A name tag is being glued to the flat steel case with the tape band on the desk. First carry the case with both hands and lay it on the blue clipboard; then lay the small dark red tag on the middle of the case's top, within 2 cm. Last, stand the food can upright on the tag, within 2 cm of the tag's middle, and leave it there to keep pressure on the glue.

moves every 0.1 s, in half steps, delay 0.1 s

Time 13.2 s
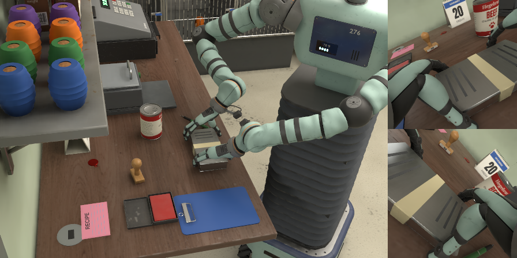C538 R515740548501600497403500477081t513479598i518599598m503599599e515681624 L523740516491590543597500522081t513521598i518401598m503400600e618673497

Rt500505502i500495503m500496503 Lt500494502i500505503m500506503
hold
Rt500504502i500495503m500495503 Lt500495502i500505503m500506503
Ri500495503m500495503 Li500501500m500505503
Rt500497499i500501500m500495503 Lm500505503
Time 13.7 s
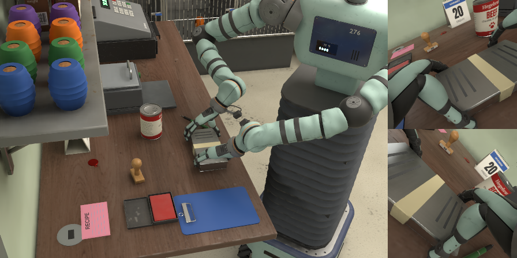C538 R515740548501600497403500477081t513483599i518596601m503595602e515681624 L523740516491590543597500522081t513516600i518404600m503406603e618673497

Ri500500499m500495502 Lm500505502
Rm500494501 Lt500498501i500499499m500505501
Rm500495501 Lt500497502i500498499m500501500
Ri500502499 Lt500499500
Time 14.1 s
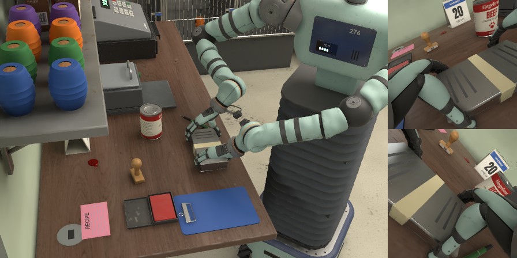C538 R515740548501600497403500477081t513480598i518595600m503589605e515681624 L523740516491590543597500522081t513515600i518404600m503410605e618673497

Rt500505502i500499501 Lt500490503i500505503m500504501
Rt500516505i500492503m500493501 Lt501479504i500513504m500509501
Rt501527507i500484505m500489501 Lt501472504i499518505m500513501
R503494499t501526505i500484504m500487501 L502494501m500514501
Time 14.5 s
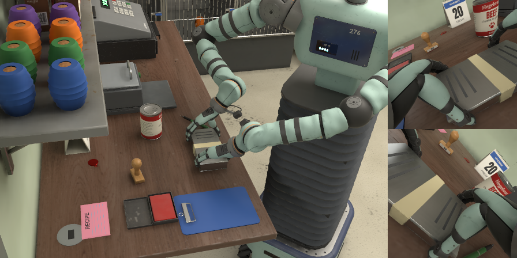C538 R515740548501600497403500477081t512486601i518592602m503588605e515681624 L523739516491590543597500522081t513510602i518408601m503410605e618673497

R502492501t501525504i499485503m500483500 L502492501t500475503i499514504m500516502
R502488501i499486503 L503488502
R503482499 L504482500
R503478499 L504476500
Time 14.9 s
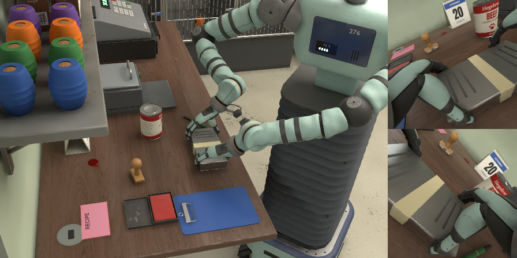C538 R515739548501600497403500477081t513488602i517589602m503588605e515680624 L522738516491590543597500522081t512509602i517409602m503410605e618672496

R502474501 L506474501
R502472501 L503472502
R502474501 L503472502
R502480501 L504478500
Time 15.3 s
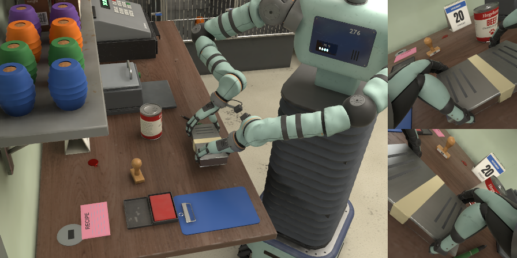C538 R515734548501600497403500477081t513489602i517589602m503588605e514679625 L522733516490590543597500522081t512509603i517408602m503410605e618669493

hold
Rt500522503m501482500
hold
hold
R502484497 L504482500500496500500
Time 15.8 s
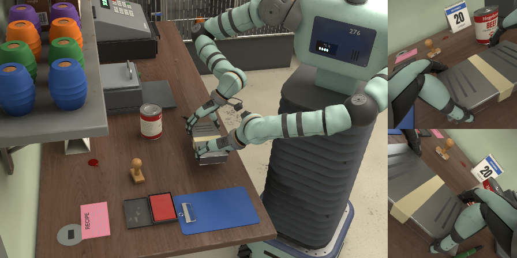C538 R515733548501600497403500477081t513489602i518590602m503589605e514678625 L523732516491590543598500522081t512508603i518407601m503408605e618668491

R502470492500496500500t499521503i500484504m500481500e489486491 L507470495500494500500t501478502i500517504m500519501
R501468482500488500500 L514468487500488500500e509474473
R498472471499480502500 L519472479500480500500e516476468
R495476460499474502500 L526480471500472500500e524488467
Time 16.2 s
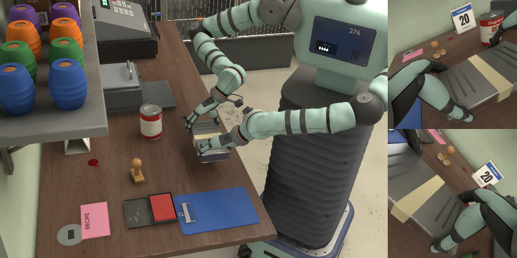C538 R515728545501600497404500471081t513490602i518591602m503589605e512676623 L524727514488590542596500529081t512508603i518407601m503407605e620664487

R494482450502470501500t499519502m501479500 L529484466500468500500
R494488446502466501500 L530488464500466500500t502479502i499517504m500520501
R494488443499464502500 L530490464500464500500
R495490441497464501500 L531492467500462500500
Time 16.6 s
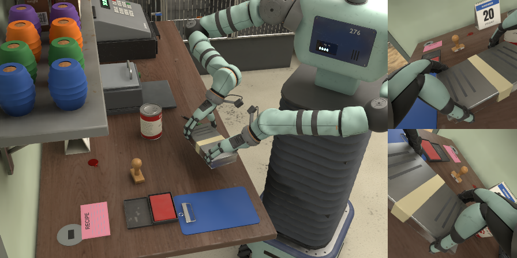C538 R513726533502600498414501448081t513490603i518592601m504590605e508672618 L530725506478590538586500551081t512508603i518407601m503407605e627663480

R496494440497464501500 L531496467500462500500
R497494438499464502500t499518502i499480504m500477500 L530496469501462498500e508488486
R498494436499466502500 L526498471501464498500e477428484
R500494436499466502500 L526498471501464498500e455392494
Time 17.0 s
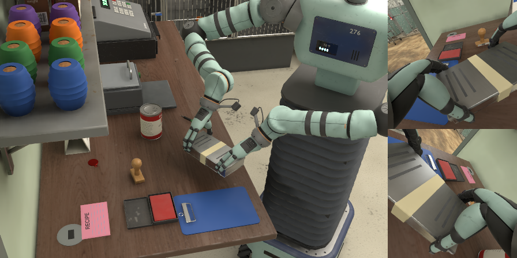C538 R511725520503600499432501426081t512490603i518592601m504591605e505671610 L535724498467590530568500573081t512508603i518407601m502407605e632664476

R500494436497464501500 L525496468499462497500e454404508
R501494434497464501500t501517502 L525494468499462497500e468438511
R504494433499466502500 L524496470499464497500e481468510
R504492433499466502500 L522496471501464498500t502480502i499518504m501521501e482480511
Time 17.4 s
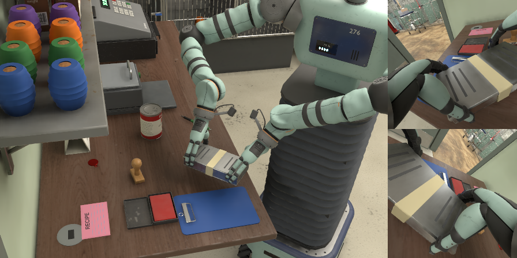C538 R511725505504600499455501411081t512489603i518592601m504591605e504670600 L540724491460590520545500589081t513508603i518407601m503407605e625646476

R504494433497464501500 L521496473501462498500e478480515
R507494432497464501500 L518496473498462499500e479484516
R507494432498466503500 L517496475499462497500e485496514
R509496433498466503500 L515498474501462498500e488504514
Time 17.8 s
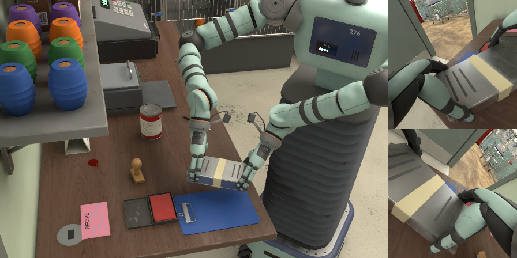C538 R511725490504600500482501402081t512489603i518592601m504591605e504669587 L543724484456590508519501598081t513508603i518407601m503407605e621641478

R511498433497466501500t500516502m500476501 L515500474500464500500
R512502435497468501500 L514504476500466500500
R511506442499470502500 L510508478501466498500t500481501m501521501
R511510449499472502500 L508512482501470498500
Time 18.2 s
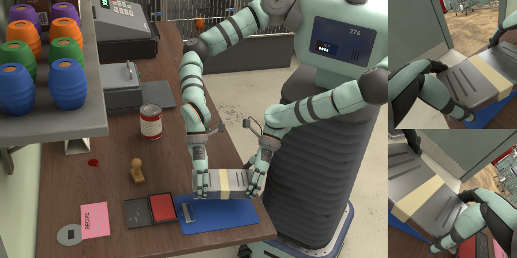C538 R513727475504600501508501400081t513489603i518592601m504591605e507669571 L546725477456590496493501600081t514508603i518407601m503408605e619642481

R510516455496476502500 L507518483500474500500
R508526470496484502500 L506528490500482500500i498519504
R507532483499492502500i499479505m499475500 L504534493500488500500
R504532493 L504532498e489526519
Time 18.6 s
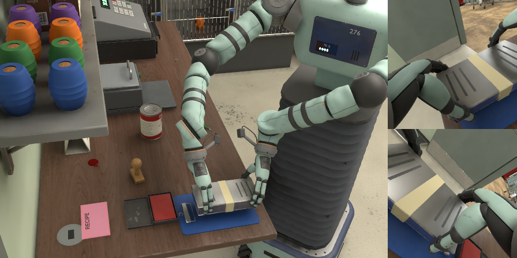C538 R515732466504600501525500403081t513489603i518592601m504591605e515671559 L546732474458590489477501597081t513507604i518407601m503407605e616648484

R503526499 L504526500e490518517
R502518504 L503518502
R502510504 L503510502t499483502m501523502
hold
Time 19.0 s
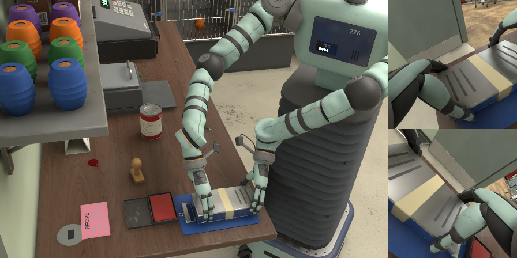C538 R515738465504600501526500403081t513489603i518592601m503590605e519674556 L546738474458590489475501597081t513507604i518407601m503407605e615652488

R502500501
hold
R502500501497502501500
hold
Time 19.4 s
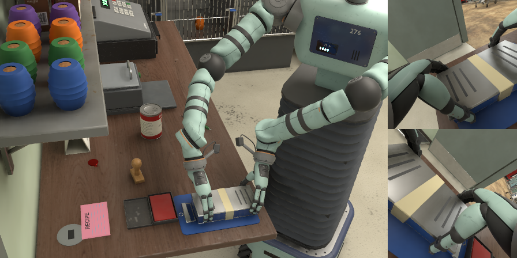C538 R515739465503600502526501403081t513489603i518592602m503590605e519674555 L546738473458590489475500597081t513509603i518408601m503408606e615653488

hold
R502502501t499513502i499484504m500483501 L502500501t498487502i499514504m501516501
Rt500504501i500495502m500494501 Lt500495501i500505502m500505501
Rt500499500i500501500m500501500 Lt500501500i500499500m500499500
Rt500499500i500501499m500501499 Lt500501500i500499499m500499499
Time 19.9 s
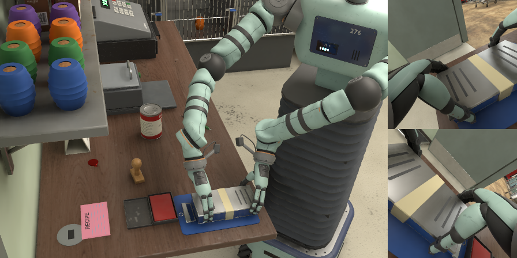C538 R515739465503600501525501403081t513488602i518593601m504591606e520674555 L546738474458590489475500597081t514509603i518406601m504407605e615653488

Rt500499500i500501499m500502499 Lt500502500i499499499m500499499
R502500504t500501500i500501498m500502498 L502498501500500500500t500501500i499498498m500498498
Rt500499499i500506496m500505496 Lt499503499i499494496m500495497
Rt502492495i499512492m500509494 Lt501511494i500487491m500492493
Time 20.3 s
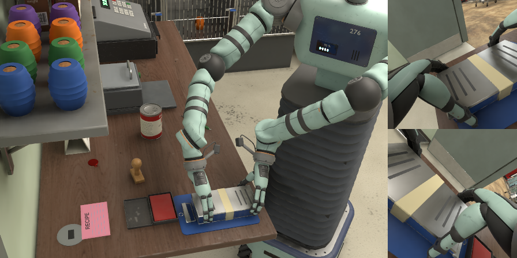C538 R515739465503600501525500403081t513484601i519595599m504594604e519675556 L546738474458590489475500597081t514514602i518404599m504404604e615653488

R503496502500500500500t500492494i499512492m500507495 Lt500511493i500488492m500494495
Rt499496497i499506496m500503498 Lt497508494i500493496m500498498
Rt499501500i500500501 Lt498500498i500500501m500501500
Ri500496503 Lt499497501i500503503
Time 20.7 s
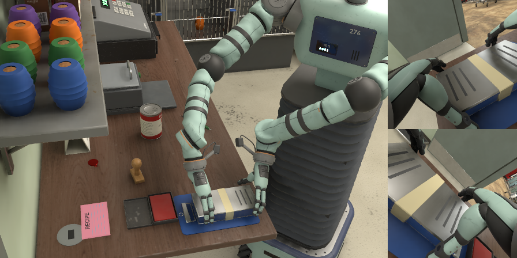C538 R515739465503600501525500403081t513477597i518607592m504600599e519675556 L546738473458590489475500597081t513524596i518392591m504399599e615653488

Ri500495504 Li500505503
Ri500495503 Lt502499501i500505503
Ri500496503 Lt501499501i500505503
Li500504503
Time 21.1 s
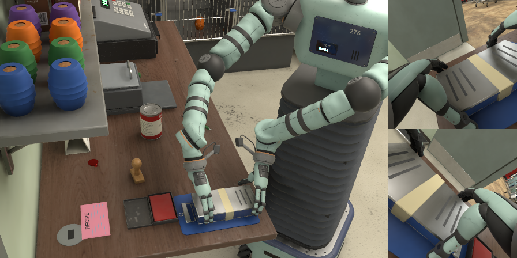C538 R515739465503600501525500403081t513479598i518601596m504600599e519675556 L546738474458590489475500597081t513521597i518397595m504400599e615653488

Lt499500500
Lt499500500i500502502
R502492501 L502494501
R502476501 L502478501
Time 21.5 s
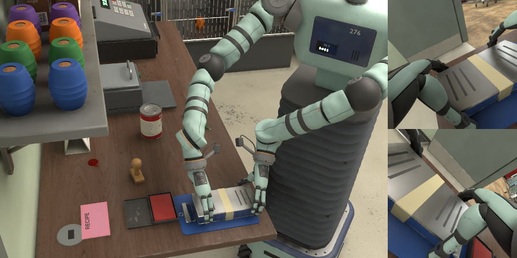C538 R515739465503600501525500403081t513480598i518599598m504600599e519675556 L546738474458590489475500597081t513520598i517400598m504400599e615653488

R503456502 L504458500
R499436506500502500500 L509444501501506498500
R488424509500506500500 L515440497501514494500
R464430523500516500500 L524446495502524489500
